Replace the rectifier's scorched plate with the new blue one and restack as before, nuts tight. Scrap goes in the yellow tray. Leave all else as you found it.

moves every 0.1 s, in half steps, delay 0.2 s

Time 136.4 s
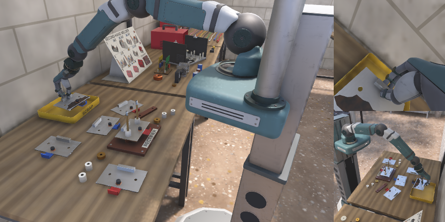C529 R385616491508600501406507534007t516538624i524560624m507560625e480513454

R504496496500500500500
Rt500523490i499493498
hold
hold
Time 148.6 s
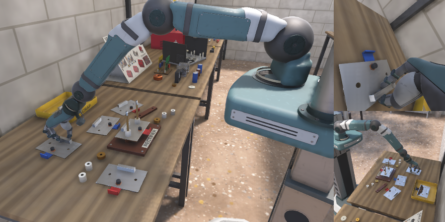C529 R403631431497598521401500487026t513528625i525555627m506583625e496519418

hold
Rt503509499
Rt503509499
Rt503509499
Rt503510499
Rt503510499
Rt504511498
Ri498493498m500498500
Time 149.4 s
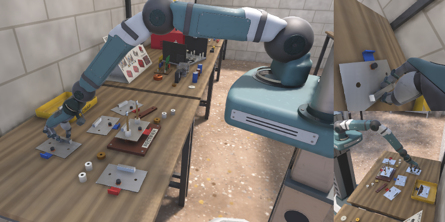C529 R403631431497598521401500487023t511532626i525555627m506583625e496519418

Rt505516495i497491497m500494499
Rt505522493i497488496m500492499
R500504502496504500500t506523492i497487495m500493499
R500504504492512500500
R500504506486520499500i495487496m500497500
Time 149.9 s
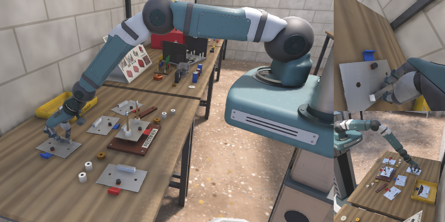C529 R403631431497598521401500487016t510536625i525555627m506578624e496519418

R500504508480526499500t507518494i495487496
R500504508476532499500
R500504508476534501500
R502504508476534503500
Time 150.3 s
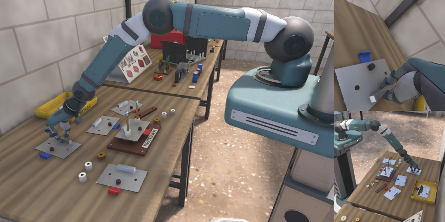C529 R403632431499599512400499500010t508540624i525554627m506576624e496519419

R502502508476534505500
R502502508476534505500t510516495i495488495m500497499
R502502508478532507500
R502502506480530507500
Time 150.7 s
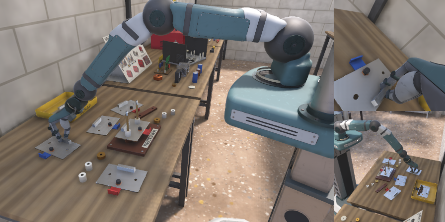C529 R403632431498600495403499523006t506543623i526552626m507576625e497519420

R502502504484524505500
R502500504488516503500
hold
hold
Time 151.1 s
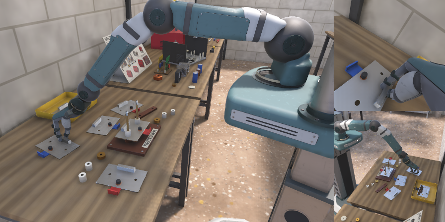C529 R403632432491598482410500543004t504546622i525552626m507577624e497519421

Rt512510498i497489496m500496500
Rt512507499i497490497m500498500
Rt511504499i498492497
Rt510492502i500505501
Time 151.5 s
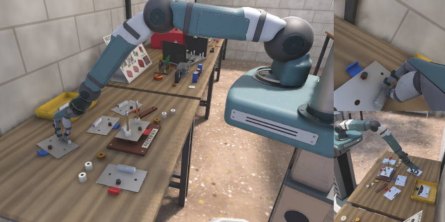C529 R404632432490597480411500546004t504546622i525553626m507577624e497519421

Rt508480502i500516500m500498501
Rt508477502i500521500
Rt510477501i499519498
Rt508484500i497514497
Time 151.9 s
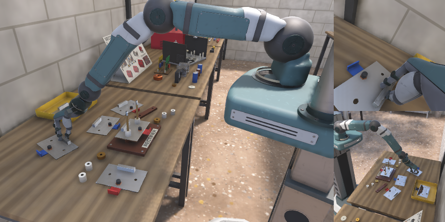C529 R404632432490597480411500546013t507539623i526557628m507575625e497519421

Rt507489499i498505498
Ri499500500
Rt501501500i500501501m499500500
Rt499512500i500498500m500497499
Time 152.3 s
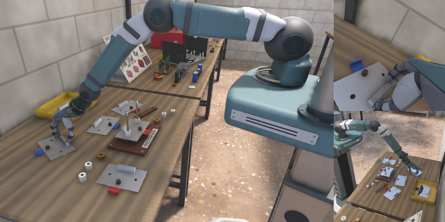C529 R404632432490597480411500546046t517515624i523577624m507574625e497519421

R500502500t498519499i500495500m500494499
Rt499519497i500494499m500493498
Rt500513498i500495500m500494499
Rt501506499m500497500
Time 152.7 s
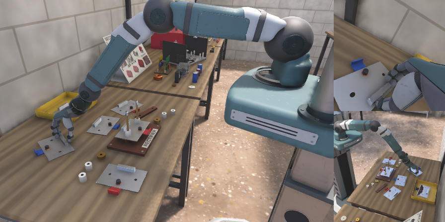C529 R404632432490597480411500546036t516522624i523574625m507571624e497519421

Rt500496501i500501500m500503501
Rt500487502i500505500m500509501
Rt500485502i500506500m500510501
Rm500509501
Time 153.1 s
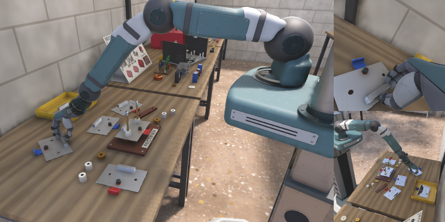C529 R404632432490597480411500546023t515531622i523571625m507567624e497519421

Rm500506501
Rm500505501
hold
R500502498502498500500
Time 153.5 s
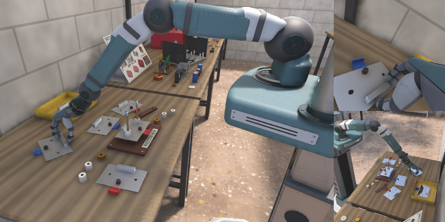C529 R404632432490597480411500546045t515517624i523576625m507577625e497519421

R500502498506492498500
R500502496508488498500
R500502494510486498500m499501501
R500500494510484498500m499500501
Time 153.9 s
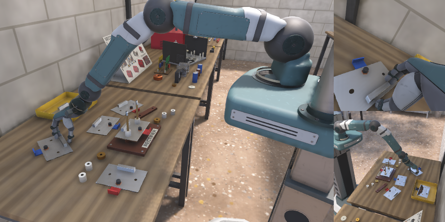C529 R404632432490598482410499544047t515516624i523577625m507579625e497519421

R500500494512484497500m500499501
R500500494512484497500
R500500494512484497500m500498500
R500500494512484499500
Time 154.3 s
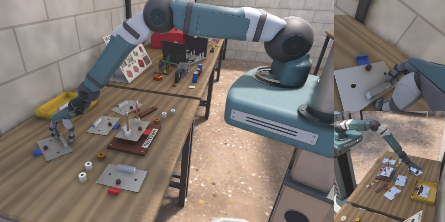C529 R404632431493599488406498534047t515516624i523577625m506579626e497518420

R500500496510484498500m500499499
R500500496510484498500
R500500496510484498500
R500500494512484499500
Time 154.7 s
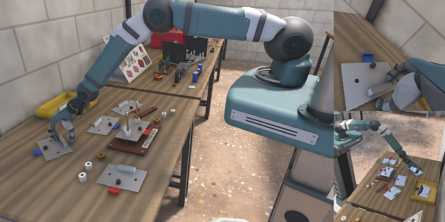C529 R404632431496600496403497522046t515516624i523577625m506578626e497518420

R502500494512484499500
R502500494512484499500m501499500
R502500494510484496500
R500500494510484496500
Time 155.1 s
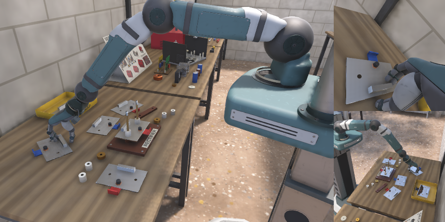C529 R404632430497600504401497511046t515516624i523577625m506578625e497518419

R500500496512484499500
R502500496512484499500
R502500496512484499500
R502500496510486498500
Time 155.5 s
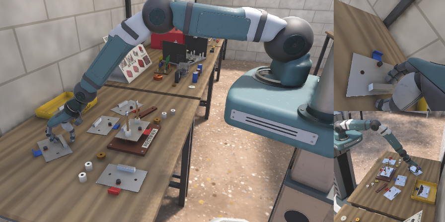C529 R404632429498599512400498499046t515516624i523577625m507577625e497518418

R502500496510486498500
R502502496508490498500i501501501
R500502498
hold
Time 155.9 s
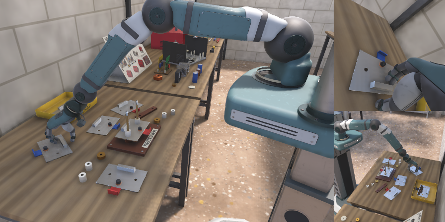C529 R405632429497598520401499488046t515516624i523577625m507577625e497518417

hold
hold
R502488500t500502500i500498500m499499500
R502470500t500508499i500496499m499496499
R500446498500500500500t501513498i499492499m499494499
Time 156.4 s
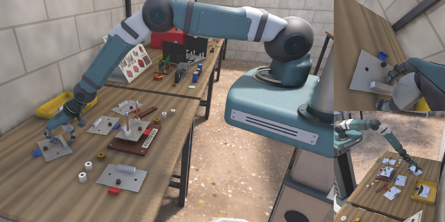C529 R405632429497598521401500486046t515516624i524576626m507577625e496518417

R498434494500498500500t501515497i499492498m500492498
R498444490t500496501i500502501m500501501
R498468490
R500502494
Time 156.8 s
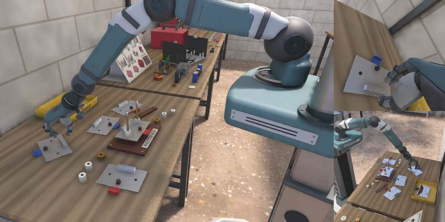C529 R405622428497598521401500485027t516528623i523569625m506571624e498510416

R498526498
R500538498
R500536498t500499500
R500522500
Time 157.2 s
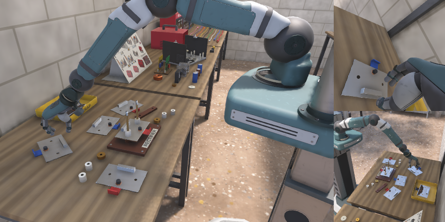C529 R405621427497598521401500485039t515520624i524574626m506574625e498509416

R500508500
hold
hold
R502512500
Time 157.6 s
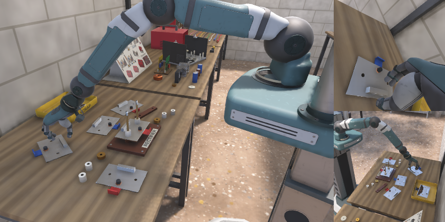C529 R405626426497598521401500485040t515519624i524574626m506574625e497513416

R502526500
R502532500
R500526500
R500514500
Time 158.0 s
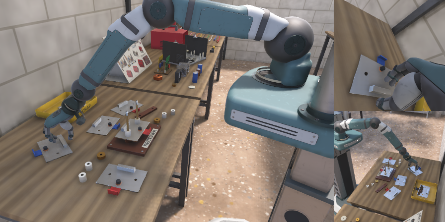C529 R405629426497598521401500485040t515519624i524574626m506574625e497514416

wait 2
Ri501501499
Rt500505500i501494500m500495500
hold
Rt500505500i500495500m500495500
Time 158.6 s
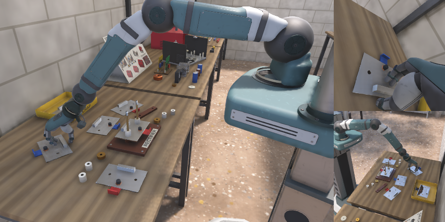C529 R405632426496598521401500485040t515519624i524574626m506574625e496517416

Rt500504500i499493500m500495500
Rt500504500i500493500m500495500
Rt500504500i500493500m500495500
Rt500505500i500493500m500499500
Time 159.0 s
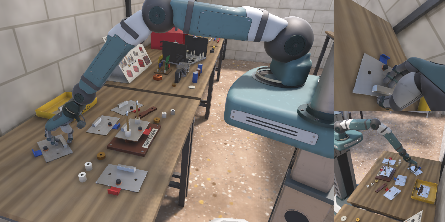C529 R405632426496598521401500485029t515525624i524568626m506568626e496517416

Rt500505500i500493500
R502504502t500505500i500493500
Rt500499500i500492499
Rt500501499i500495499m500499499
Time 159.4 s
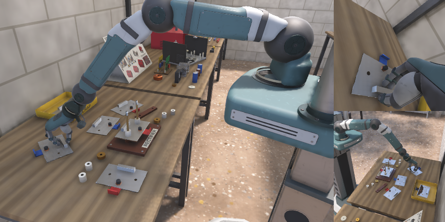C529 R405632426496598521401500485018t515530625i524560626m506565626e496517416

Rt500507498i499496498m500496498
Rt501514496i498495497m500493497
Rt502517495i498493497m500492498
Rm500493498
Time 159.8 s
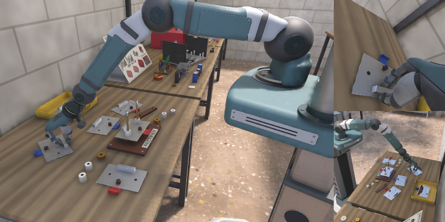C529 R405632426496598521401500485013t515531624i524554625m506564625e496517416

R500500502494506500500t502514496
R500502504488516499500
R500502506482524499500t503514496
R500500506478530499500
